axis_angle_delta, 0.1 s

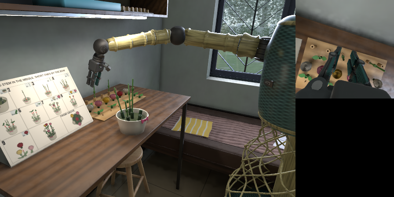R 1021 -436 131, 28 -20 -94, -57 -82 0, 30. Camera 839 855 493, -11 -93 -34, -99 11 2

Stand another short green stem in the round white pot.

position: 0.4 -0.4 -1.8; rotation: -0.59 -0.80 -0.03 0.3
